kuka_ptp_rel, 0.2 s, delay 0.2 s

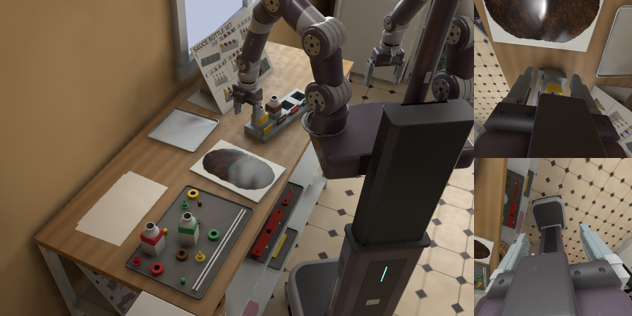R joints -18 11 13 127 0 29 18, 336 -100 262, 0 0 -100, 0 -100 0, 94. L joints 38 15 39 107 2 18 95, 311 383 171, 2 0 -100, 70 71 2, 68. Torso joints 877. Base. Camera -969 575 1165, 73 -9 -68, -12 -99 0

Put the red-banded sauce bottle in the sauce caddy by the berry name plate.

L: PTP_REL {A1 10.77, A2 0.50, A3 -0.66, A4 -0.73, A5 1.88, A6 1.09, A7 -11.31}
